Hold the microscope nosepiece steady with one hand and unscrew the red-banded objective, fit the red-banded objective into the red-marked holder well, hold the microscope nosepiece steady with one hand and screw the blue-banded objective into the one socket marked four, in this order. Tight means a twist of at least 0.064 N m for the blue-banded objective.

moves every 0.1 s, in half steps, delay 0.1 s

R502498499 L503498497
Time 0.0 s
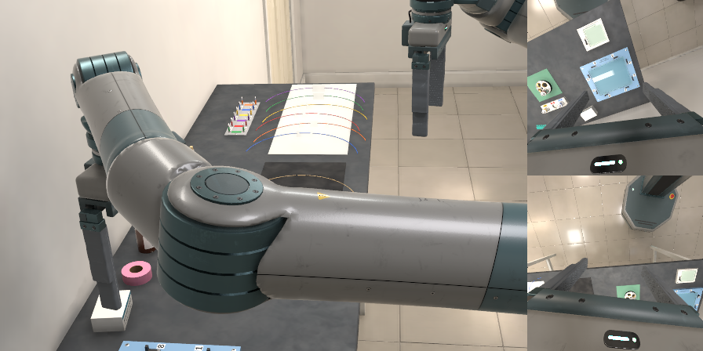C527 R563627550500600500462500408128e615597606 L449637458500600500462500408128e486578382

B502497500
B508489501
B517479503
R500502506 B526469504
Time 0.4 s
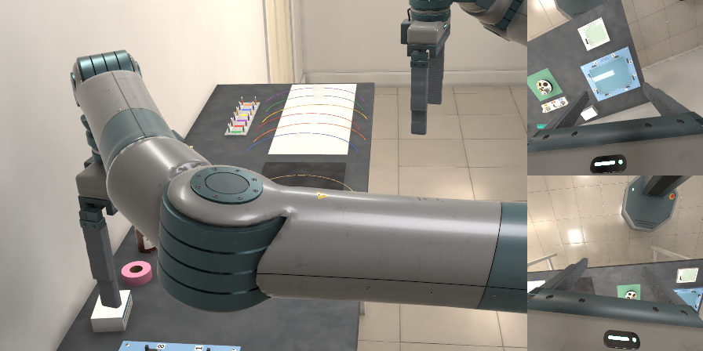C527 R562626552500600501462500408128e614597608 L449637460500600500462500408128e486578383

B533460504
B537454505
L503498503 B540450506
B541449506
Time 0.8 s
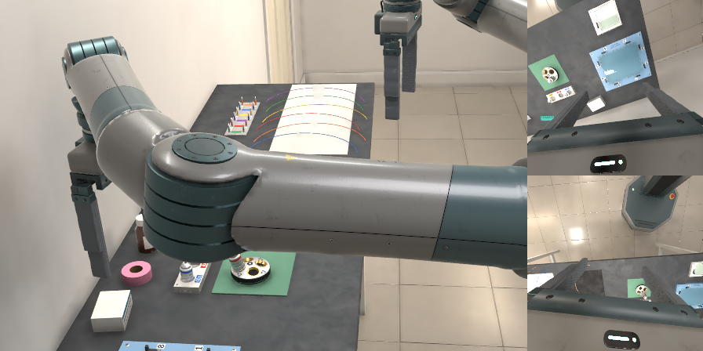C527 R553627574500600500463500407128e606597626 L441638480500600500463500407128e481578401

B540450505
B537455505
B532461505
B525469504
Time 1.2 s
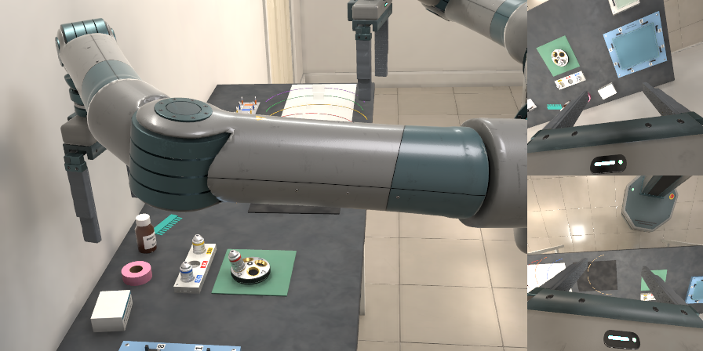C527 R544627598500600500465500406128e596597651 L434637502500600500465500406128e474578424

B517478502
B509489501
hold
hold
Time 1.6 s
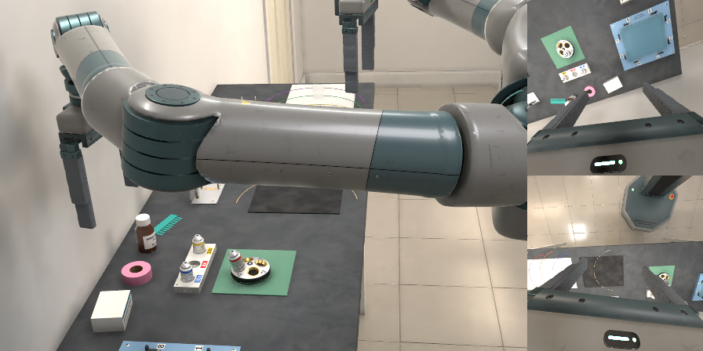C527 R541627606500600500465500406128e590597663 L431637510500600500465500406128e470578434

hold
hold
hold
hold
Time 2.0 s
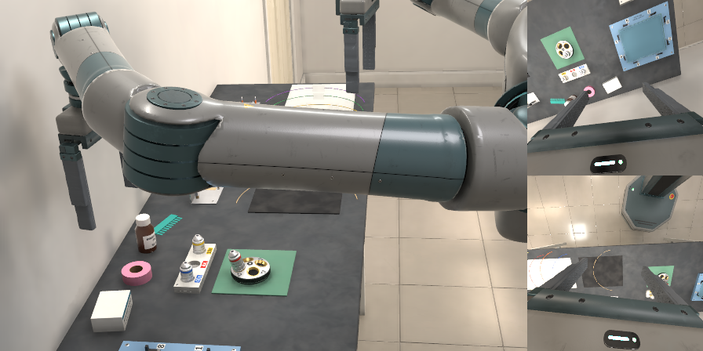C527 R541627606500600500465500406128e590597663 L431637509500600500465500406128e471578434

hold
hold
hold
hold
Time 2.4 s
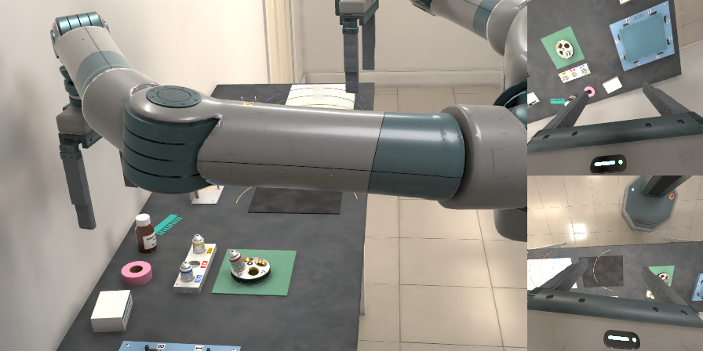C527 R541627606500600500465500406128e590597663 L431637510500600500465500406128e470578435

L502498499
hold
R498502494498504501500 L507502502500502500492
R487512482494516505500e511490504 L520512511500506497500e499504508
R471528467485534510494e521488506 L538526528502512493478e496518517
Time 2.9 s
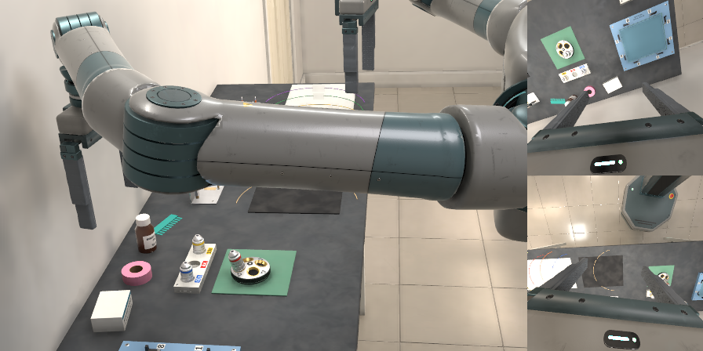C527 R540627606500600499464499407128e590597663 L431638510500600500465500406120e470578435

R451546447473558515500e525504507 L562546550504518489500
R434562430462576517496 L582562567507524486482
R422572419452588518500 L595574579507530483500
R416576414445594513496 L602576584508532482483
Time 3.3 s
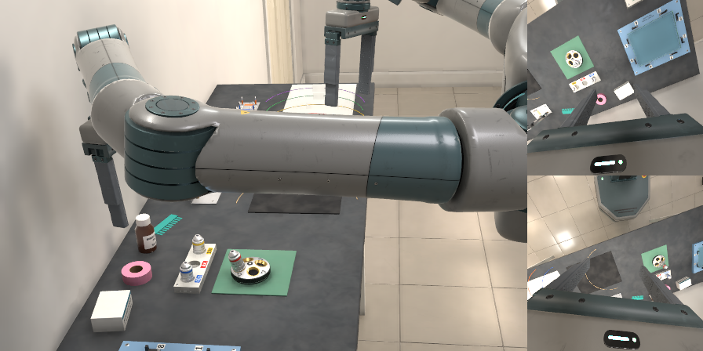C527 R532635597489598486436483425118e593597664 L441646518506600502455504411087e470582438

R414576410440594510500 L604578587510532481500
R414574410436592505496 L604578584511532482483
R414574410431588499500 L601580580514532483500
R414572410427584495496 L593580571513534484497
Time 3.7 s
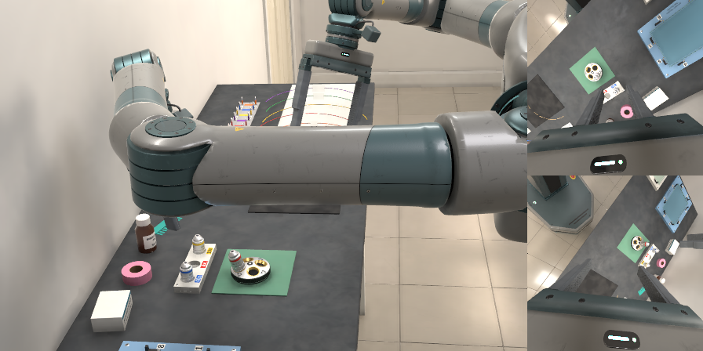C527 R517648583471589465410462478110e595609664 L458659533517598504440514421053e468592446

R414572410423580490500e507594483 L574578555512538490500e500560543
R416572412419576486495e503600476 L554576535512540495500e503552531
R416574412415572481500 L534568518511538498500
R420578413419562480500 L522556507510530499500
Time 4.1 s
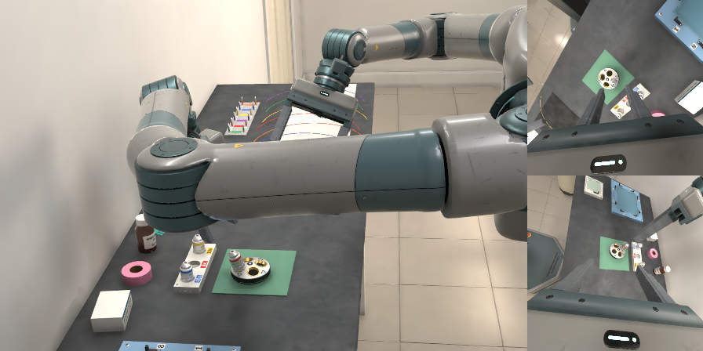C527 R502661569456571446411472536101e596623661 L470673542524597506425523438050e468602454

R428590422435548482500 L511534501506520500500
R441594435455530488500
R458584452476516494500 L503502497
R474564467
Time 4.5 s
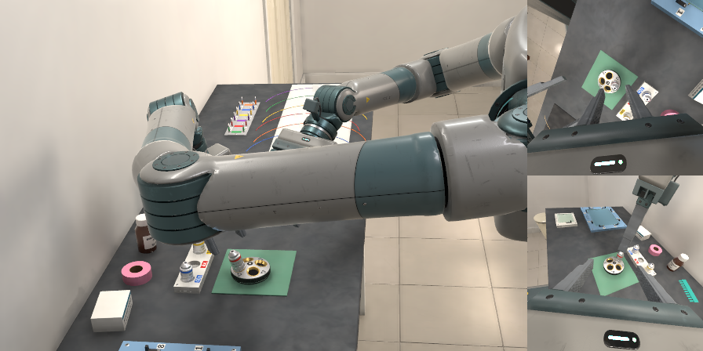C527 R490678556446554435423499563101e593646652 L472679543525597506419524447050e469607455

R489536481
R496516490
hold
R500500497
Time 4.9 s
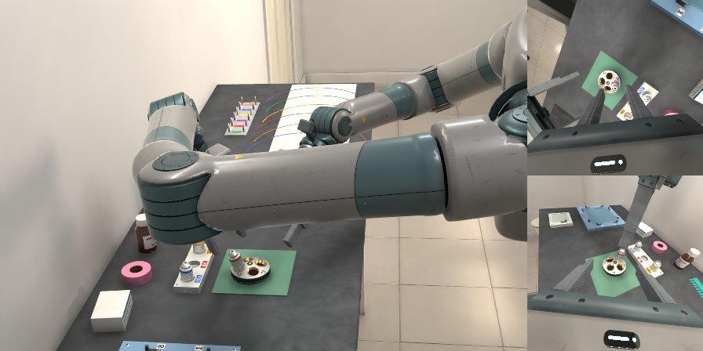C527 R488682554446553435424500564101e592650649 L472679543525597506419524447050e469607455

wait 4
R503496495 L502496496
hold
hold
L503498497
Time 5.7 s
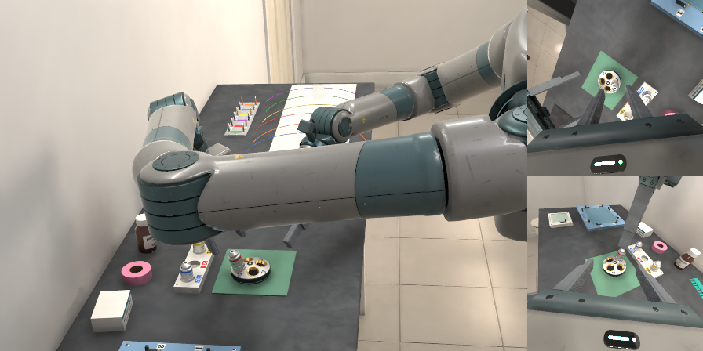C527 R488682554445553435424500565101e592650649 L472678543525597506419524447050e469606454

hold
hold
R495508491500500500497 L504506499503500500494
R487520482500502500492 L504512499503502500500
R478536471e473528475 L507518499503502500495
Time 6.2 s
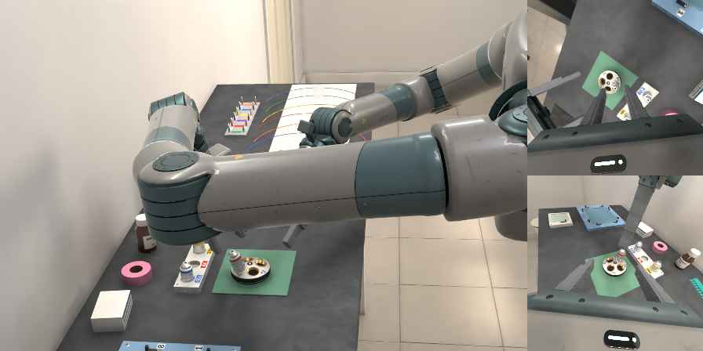C527 R487683553445553435424500565093e591651648 L473679543525597507418525448044e469607454

R471546464500500500497e468532469 L507518499
R471544464e465530469 L506512500501502502500
R474536467e470528471
R479528473e475524474 L502500499
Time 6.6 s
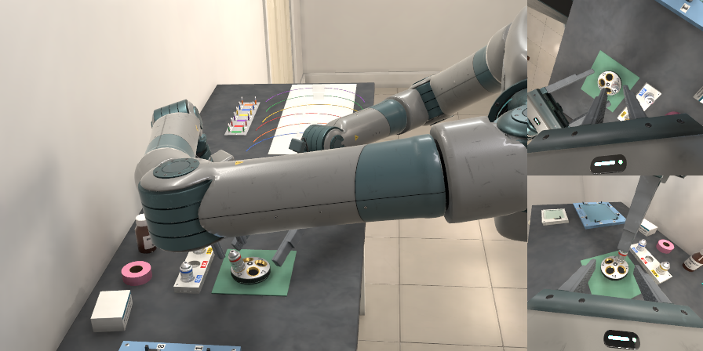C527 R483690548446553435424501564090e587655644 L473682543525597507418525449038e469609454

R483520478e480520477
R490512482e487514485
Re491506492
R499500496
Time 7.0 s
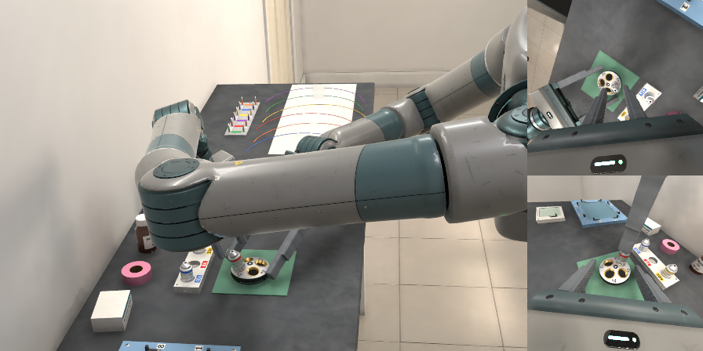C527 R480694544445553435424500565090e583659640 L473682543524597507418525449038e469609454

R502498499501502502493
hold
R502498499500500500493
R502498499500500500493
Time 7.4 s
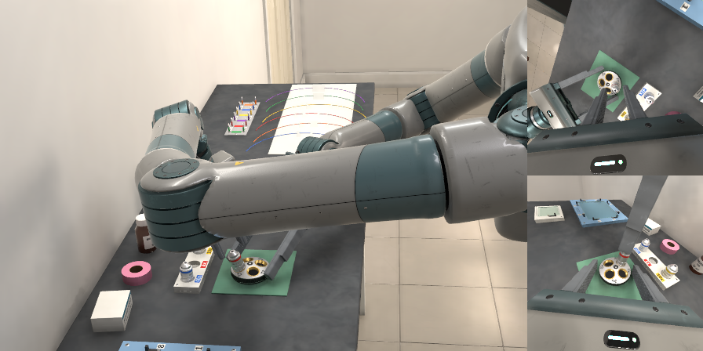C527 R480694544445553436424500565078e584659640 L473682543524597507418525449038e469609454

R502498499500500500493
R502498499500500500493
hold
hold
R503498497500500500493
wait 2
L506512498500500500497
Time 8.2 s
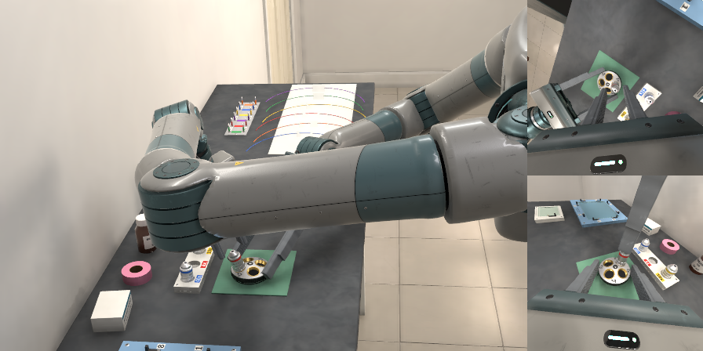C527 R480694544445553436424500565074e583659640 L473682543524597507418525449038e469609454

L510526499500502500494
L511538501
L513538502
L508526501
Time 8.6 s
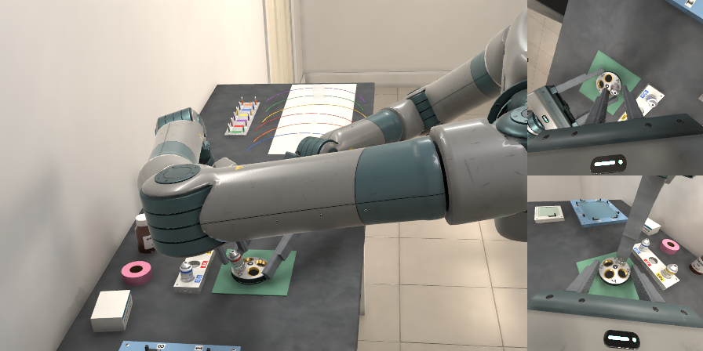C527 R480694544445553436424500565074e584659640 L474687543525597507417525450032e469612455

L506512500502500499493
hold
L502500499500500500493
hold
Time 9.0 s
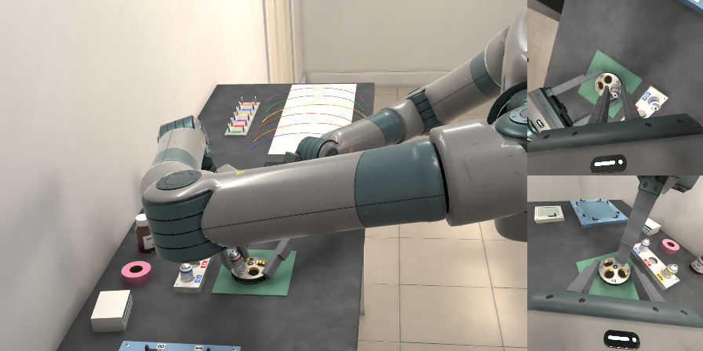C527 R480694544445553436424500565074e584659640 L475689544525596507417525450022e469613455

L502498499500500500493
hold
L502498499499492498493
L502498499487454498500
L502498499476410494500
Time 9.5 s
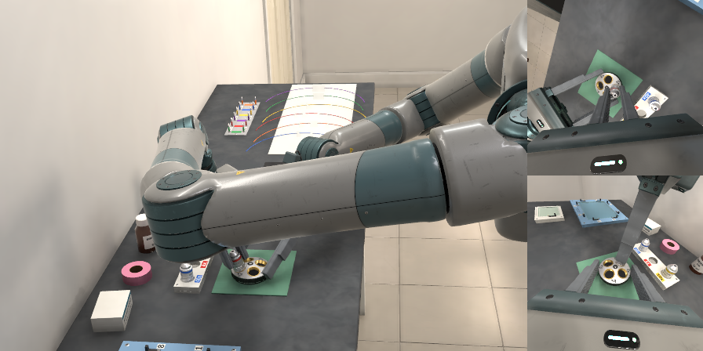C527 R480694544445553436424500565074e584659640 L475689544525596507418525449022e469613455

L500498497468376491500e498486504
L500496497465364490500
L500496497464360489500
L500496497464360489500
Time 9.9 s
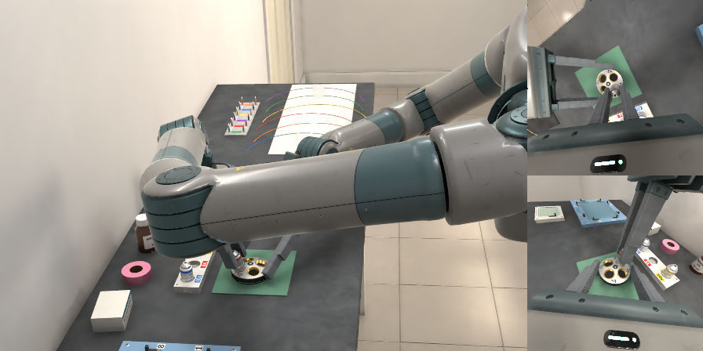C527 R480694544445553436424500565074e583659640 L475689544525597507463517409022e469611455

R502498499 L502496499464358489500
L502496499464358489500
L502496499464358489500e498480507
L502496499464358489500
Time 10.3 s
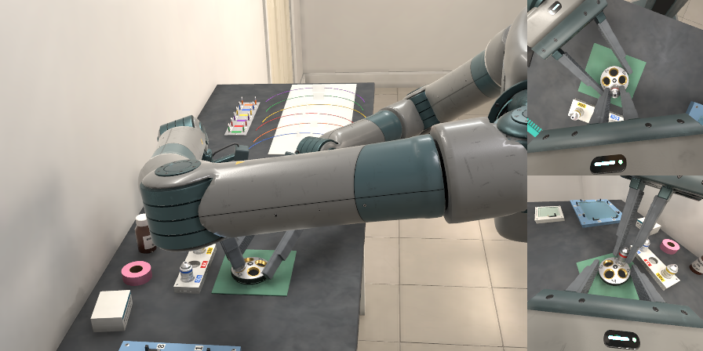C527 R480694544445553435424500565074e583659640 L475689544525597507552493415022e469608455

L502496499464358489500
L502496499464358489500
L502496499464358489500
L502496499464360489500
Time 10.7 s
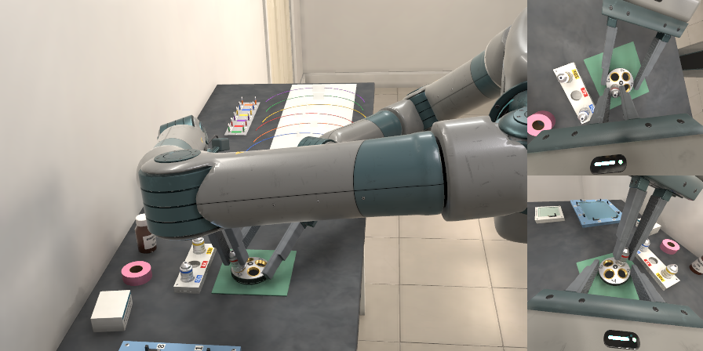C527 R480694544445553435424500565074e583659641 L475689544525597507594478473022e469606456

L502496499464360489500
L502496499464358489500e499478508
L502496499464358489500
L502496499464358489500
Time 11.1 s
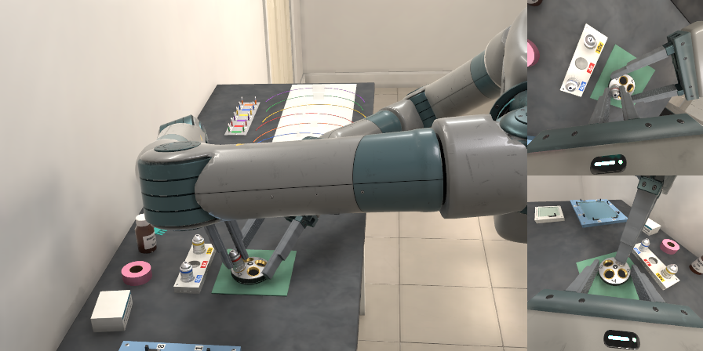C527 R480694544445553436424500565074e583659641 L475689544525597507580475554022e468603457

L502496499464358489500
L502496499464358489500
L500496497464358489500
L500496497462360490500e502468514
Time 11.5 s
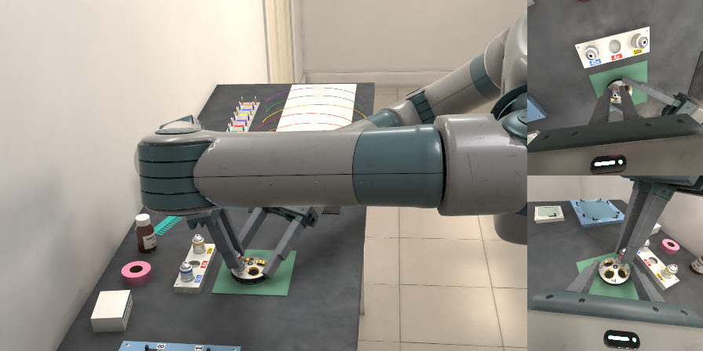C527 R480694544445553436424500565074e583660641 L475689544525596507512489599022e469598458

L500496497462360490500
L502496499462358490500
L503498497464360489500
L502496499472396492500
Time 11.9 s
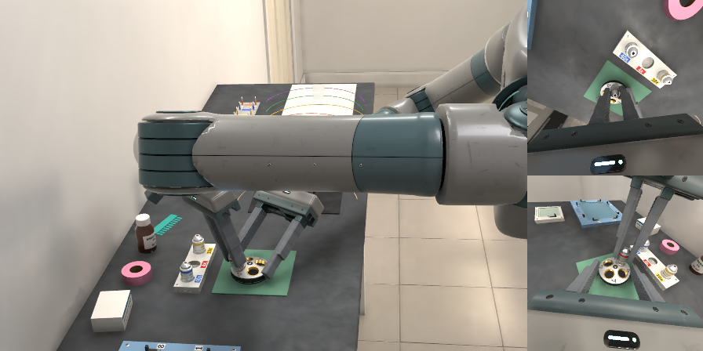C527 R480694544445553435424500565074e584658640 L475689544525597507428514568022e469591460

L500496497485442495500
L500496497494478500500
hold
hold
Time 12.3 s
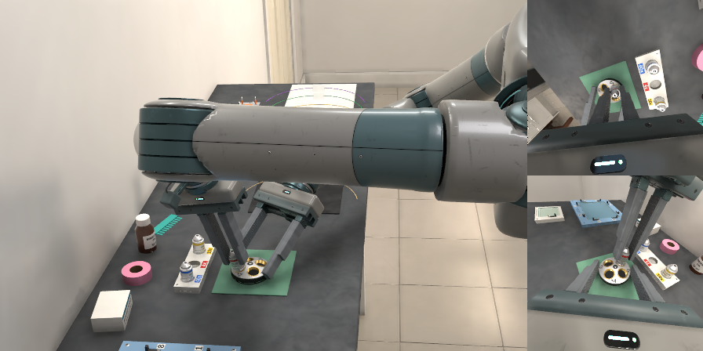C527 R480694544445553435424500565074e584658640 L475689544525596507410521537022e469590461

hold
L502496499500500500515
L502496499500500500509
hold
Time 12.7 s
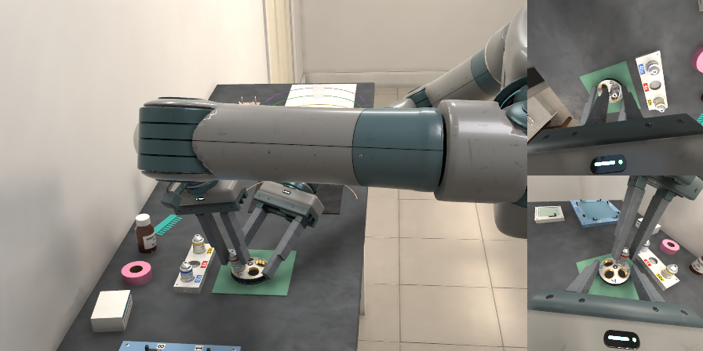C527 R480694544445553435424500565074e584658640 L475689544525597507409521536037e469590461

hold
L503500497507522502500
L503500497518566506500
L503500497529610509500
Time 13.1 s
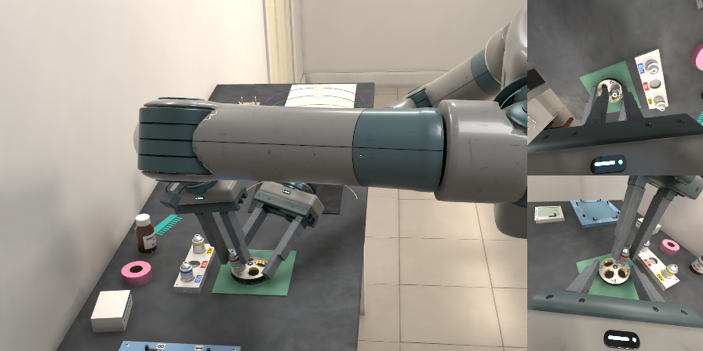C527 R480694544445553435424500565074e584658640 L475689544525597507414519548031e469591460

L502500499535636510500
L502500499536644511500
L502500499536644511500
L502500499537642513500
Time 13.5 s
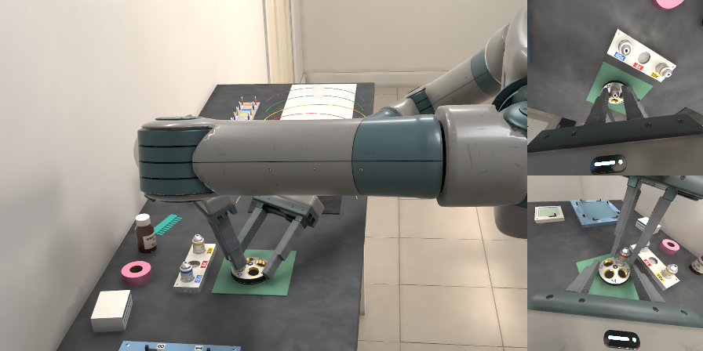C527 R480694544445553435424500565074e584658640 L475689544525597507476499597031e469597459

L503498497538640510500
L502500499538640510500e500526494
L502498499536638511500
L502498499536638511500
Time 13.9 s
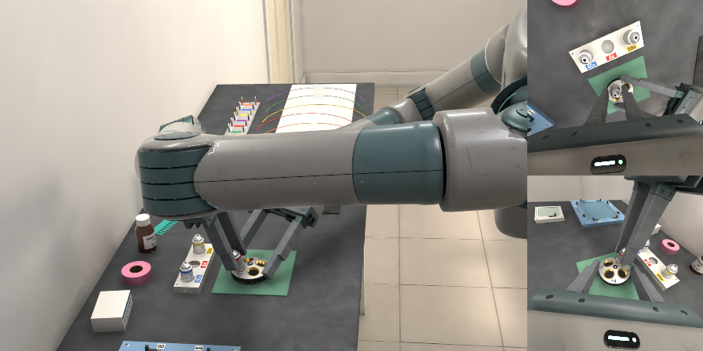C527 R480694544445553435424500565074e584658640 L475689544525597507554480582031e469601457

L503498497536640511500
L502500496536640511500
L502498499538640510500
L502498499536640511500
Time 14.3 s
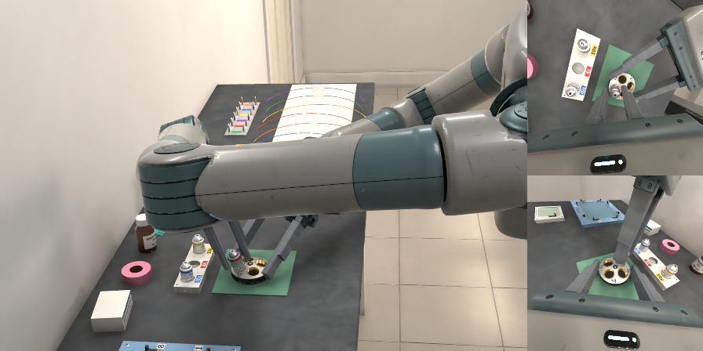C527 R480694544445553435424500565074e584658640 L475689543525597507594474522031e469604456

L502498499536640511500e501516502
L502498499536640511500
L502498499535640510500
L502498499535640510500
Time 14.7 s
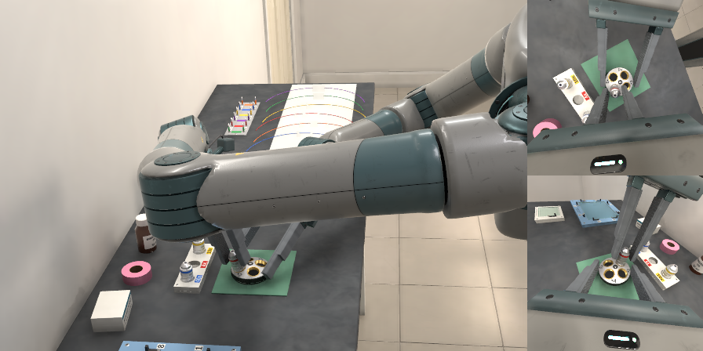C527 R480694544445553435424500565074e584658640 L475689544525597507580484442031e469607456

L502498499536640511500
L502498499536640511500
L503498497536640511500e503516500
L502498499536640511500
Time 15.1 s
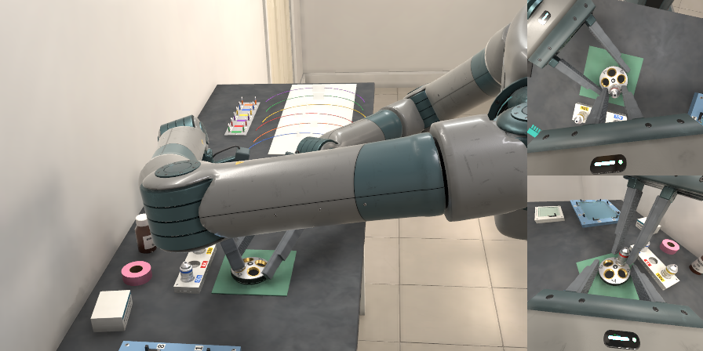C527 R480694544445553435424500565074e584658640 L475689544525597507512504401031e469610455

L502500499536640511500
L502498499536638511500
L502498499531618508493
L502498499520576504500
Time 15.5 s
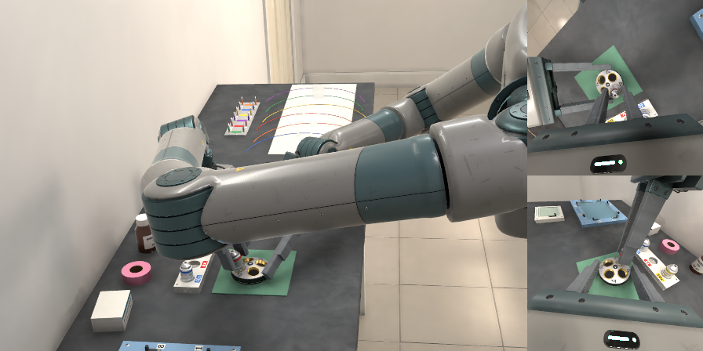C527 R480694544445553435424500565074e584658640 L475689544525597507436522426027e469612455

L502498499510536502493
hold
hold
hold
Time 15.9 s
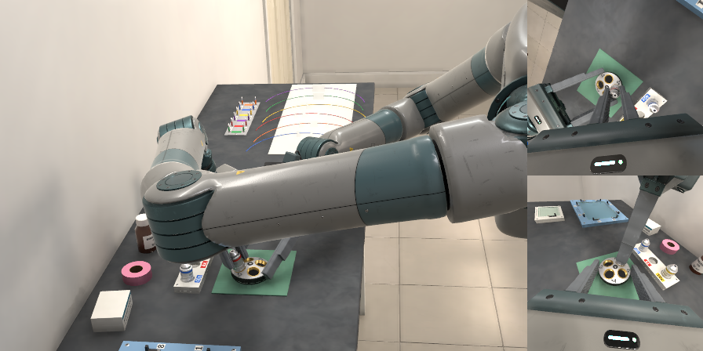C527 R480694544445553435424500565074e584658640 L475689544525596507420525445022e470613455

L502498499494478500493e500494506
L502498499483436496500
L502498499472394492500
L502498499465370490500
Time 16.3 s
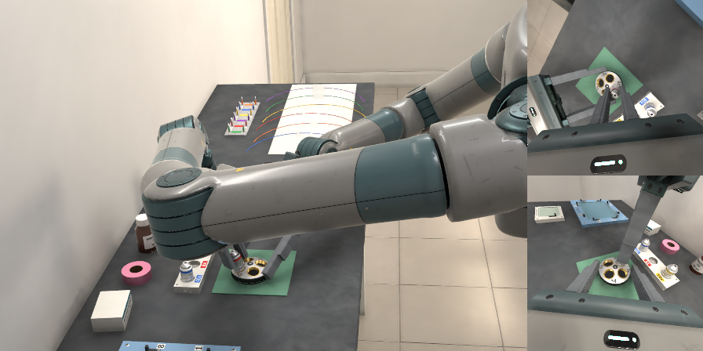C527 R480694544445553435424500565074e584658640 L475689544525597507433523429022e470612455

L502496499464362489500e498486504
L502496499464360489500
L502496499464358489500
L502496499462358490500
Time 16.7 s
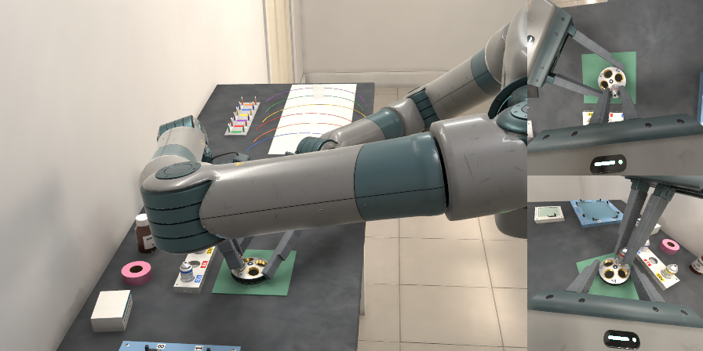C527 R480694544445553436424500565074e584658640 L475689544525596507507506400022e469610455

L502496499462358490500
L502496499464358489500e498480507
L502496499464358489500
L502496499464360489500
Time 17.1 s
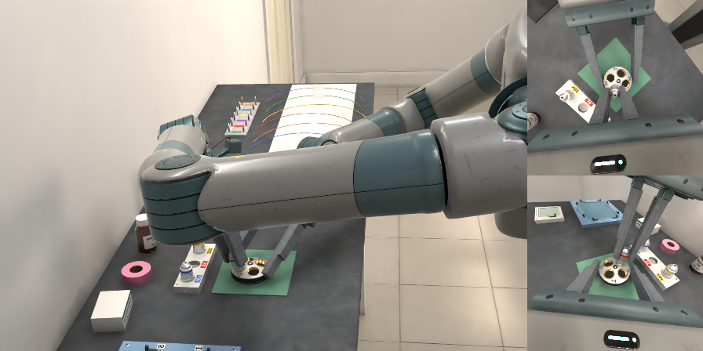C527 R480694544445553435424500565074e584658640 L475689544525597507577484439022e469608456

L502496499464360489500
L502496499464358489500
L502496499464358489500
L502496499464358489500
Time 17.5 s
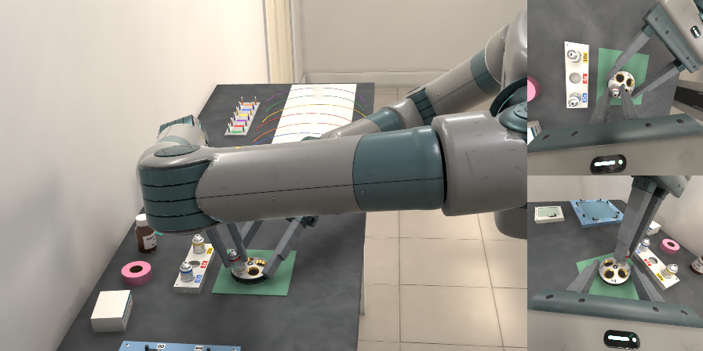C527 R480694544445553436424500565074e584658640 L475689544525597507592474529022e469604457

L502496499464358489500
L502496499464358489500e499478508
L502496499464358489500
L502496499464360489500
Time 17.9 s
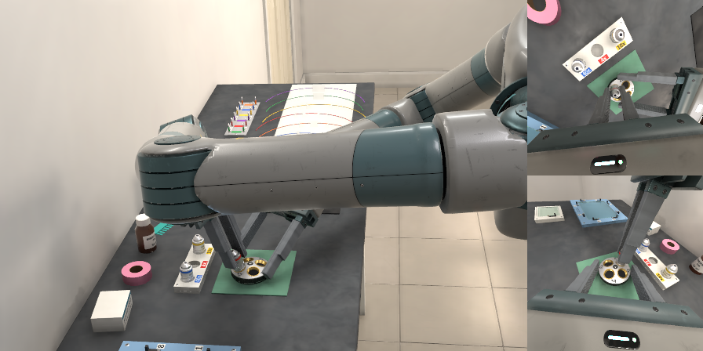C527 R480694544445553436424500565074e584658640 L475689544525597507547481586022e469601457

L500496497464360489500
L500496497464358489500
L500496497464358489500
L500496497462358490500e503464519
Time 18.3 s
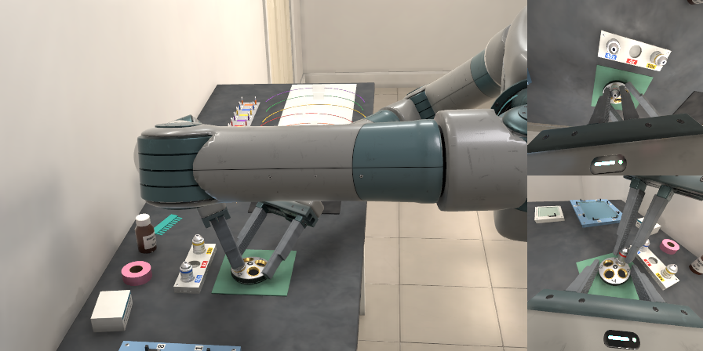C527 R480694544445553436424500565074e583659640 L475689544525596507458504591022e469596458

L502496499462360490500
L502496499467372492500
L502496499476414494500
L502496499489456496500
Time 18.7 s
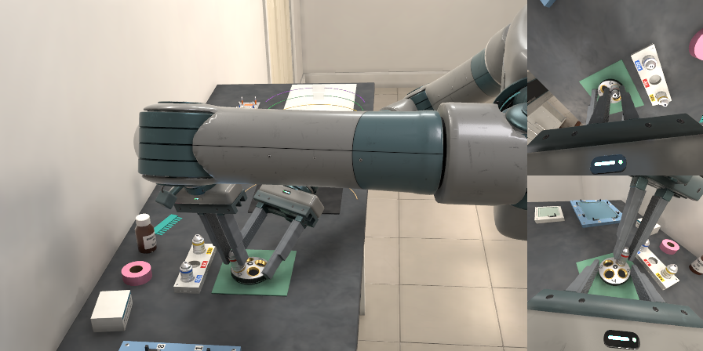C527 R480694544445553435424500565074e584659640 L475689544525597507411520542022e469591461

hold
hold
hold
L502496496501500502515
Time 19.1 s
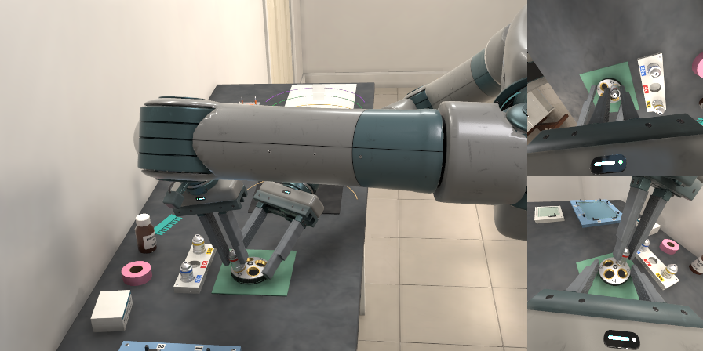C527 R480694544445553436424500565074e584659640 L475689544525596507407522531022e469590461

L502496496501500502509
L502498496500502500500
L502500499508534503500
L502500499521582506500
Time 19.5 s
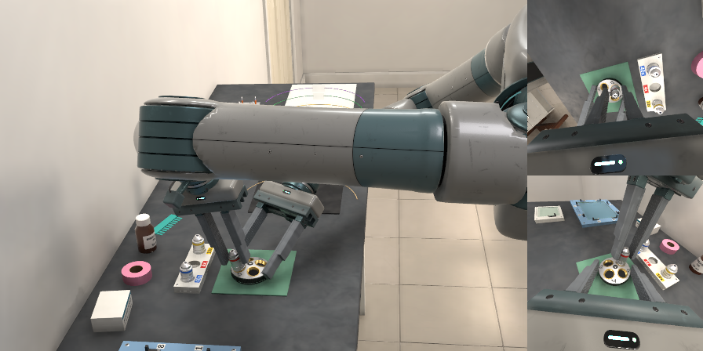C527 R480694544445553436424500565074e584659640 L475688543525597507408522532031e469589461

L502500499532620509500
L503500497536638511500
L503500497536640511500
L503500497536642511500
